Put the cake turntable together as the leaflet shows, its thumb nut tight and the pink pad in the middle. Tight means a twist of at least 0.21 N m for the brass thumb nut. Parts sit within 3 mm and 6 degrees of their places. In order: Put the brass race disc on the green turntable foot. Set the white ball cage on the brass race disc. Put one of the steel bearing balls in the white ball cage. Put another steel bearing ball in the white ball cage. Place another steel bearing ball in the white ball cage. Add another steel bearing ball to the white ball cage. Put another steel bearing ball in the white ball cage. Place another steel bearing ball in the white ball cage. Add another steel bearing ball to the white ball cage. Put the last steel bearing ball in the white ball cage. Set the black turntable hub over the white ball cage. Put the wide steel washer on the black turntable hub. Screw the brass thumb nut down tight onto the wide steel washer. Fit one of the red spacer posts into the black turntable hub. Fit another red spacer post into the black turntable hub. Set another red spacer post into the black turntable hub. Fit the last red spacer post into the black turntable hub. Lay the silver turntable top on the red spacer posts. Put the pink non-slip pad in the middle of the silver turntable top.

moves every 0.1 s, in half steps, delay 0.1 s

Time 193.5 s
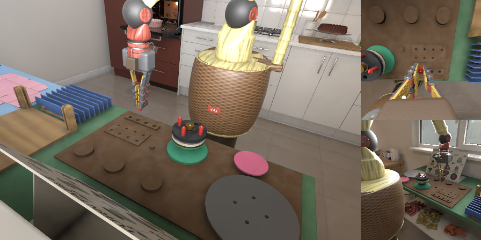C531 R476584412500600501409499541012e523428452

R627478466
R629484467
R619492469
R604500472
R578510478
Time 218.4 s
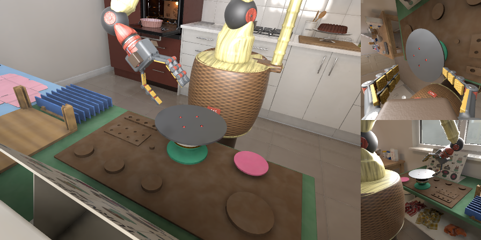C531 R503570402562574475436567538130e513435456

R621498452529494539500
R621506452525496538500
R623514453520496538500
R623522453517498536500
R621530452511498535500
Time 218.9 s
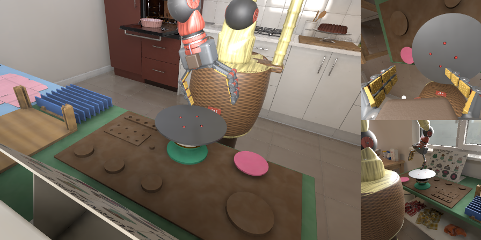C531 R535573390532595496417530547132e542424450

R617536452507498533500
R608544456503500531500
R596550461502500526500
R573548471498500520500
R552544480498500512500
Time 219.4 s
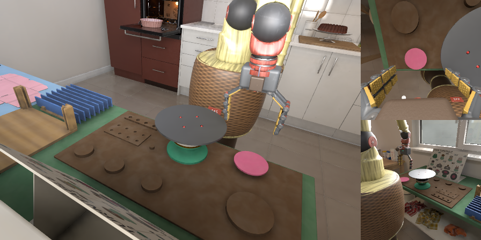C531 R562585379504600501412503547132e560428438

R531544489498500508500
R519552494500500504500
R511578497
R504598500
R499588502
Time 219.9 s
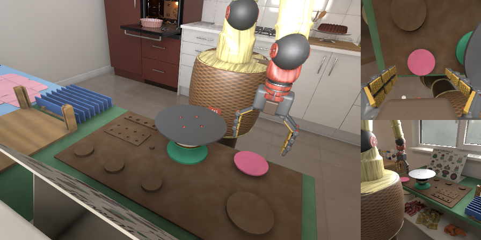C531 R566602377500600501412500547132e564439425

R499560502
R498532504
R500516504
R499506502
hold
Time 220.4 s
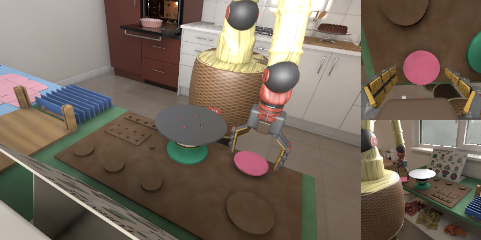C531 R565612377501600501412500547132e564445419

hold
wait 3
R498496504
R495496504
hold
hold
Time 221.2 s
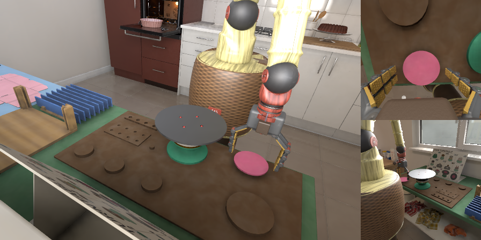C531 R565612377501600501412500547132e563445419

hold
R500500500499500502500
R500504500
R499508502
R499508502
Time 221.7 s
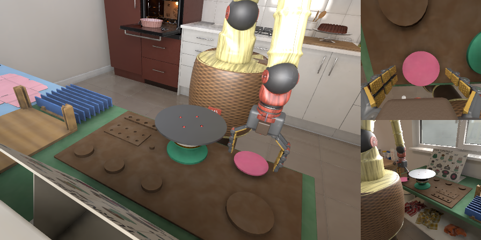C531 R565613377500600500412500547132e564446418

R498504504
R498500504
hold
hold
R501498503500500500473
hold
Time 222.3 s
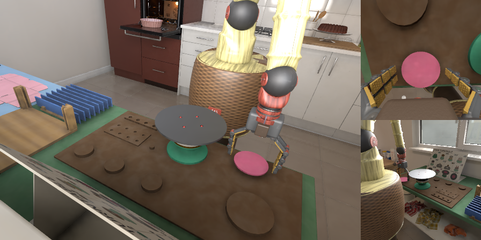C531 R565614377500600500412500547132e564447417

R499496502
hold
hold
hold
hold
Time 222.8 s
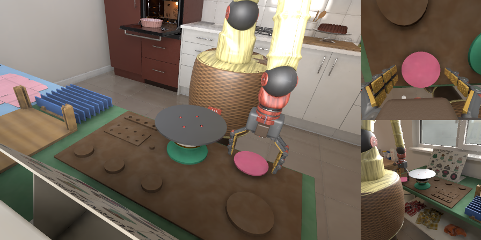C531 R565614377500600500412500547119e564447417

hold
hold
hold
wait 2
R499484502
R499464502
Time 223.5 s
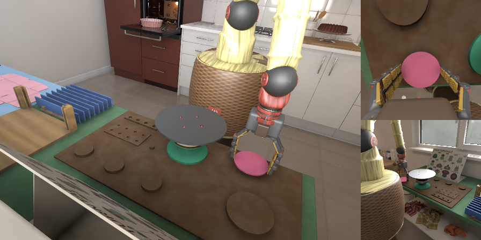C531 R565613377500600500412500547109e564447418

R499432502
R498404504
R493382505
R481376510
R456382515
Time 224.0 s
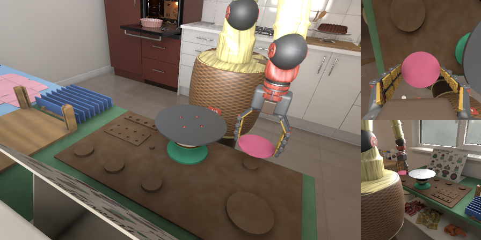C531 R563590378500600499412500547109e563431434

R430396521
R404424530
R385454536
R376486540502498501500
R374506539
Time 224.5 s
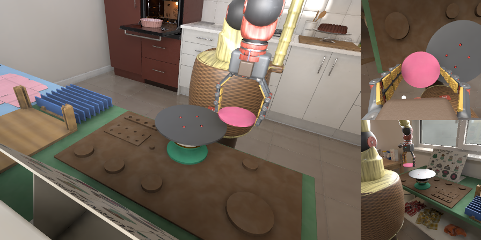C531 R540574384502600500411502546109e553422448

R386524538
R398532533
R422532526
R444530520
R463526514501500503500
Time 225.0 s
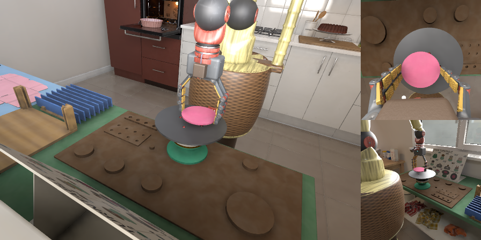C531 R516582392501600500411501546109e542426446

R475520512
R487514507
R494508503
hold
hold
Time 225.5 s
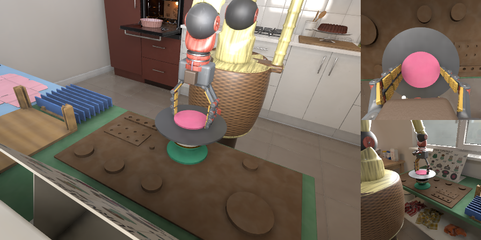C531 R514585392501600500411500546109e539428444

R499498502
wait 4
R500500504
R498504504
R499504502
R499502502
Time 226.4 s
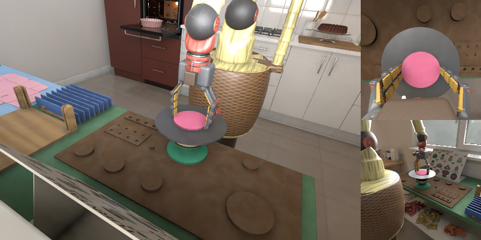C531 R513587392501600501411500546109e539428443

hold
R501500503500500500500
hold
R501498503
R501500503500500500523
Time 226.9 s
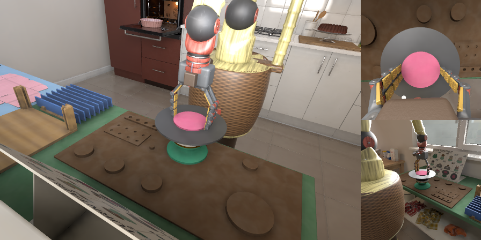C531 R513587392500600501411500546109e539429443

hold
hold
hold
hold
hold
hold
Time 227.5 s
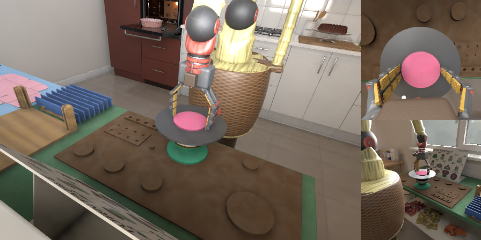C531 R514587392500600501411500546122e539429442

hold
R498494504
R498486504
R499472502
R501444503
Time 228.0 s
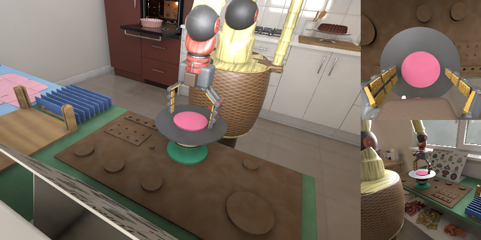C531 R513586392500600501411500546132e539427444

R501416503
R499400502
R500402504
R499420502
R497440501501500498500
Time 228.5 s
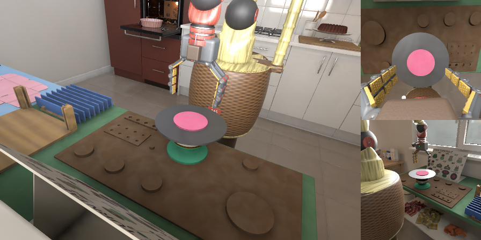C531 R514565393500600500411500546132e547418458

R499468502
hold
R501498503
hold
hold
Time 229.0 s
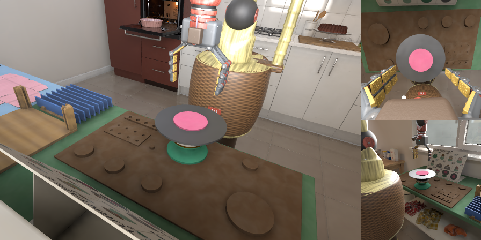C531 R514559392501600501411500546132e547417459

hold
hold
hold
hold
hold
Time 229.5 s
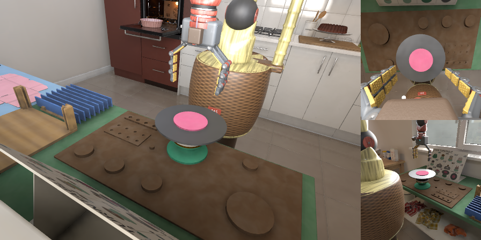C531 R514559392501600501411500546132e547417459

hold
hold
hold
hold
hold
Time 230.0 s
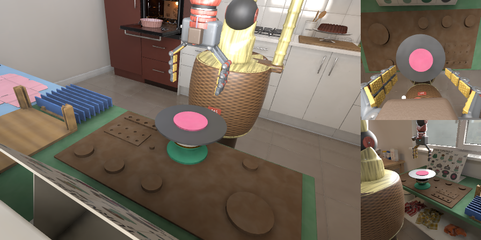C531 R514559392501600501411500546132e547417459

done
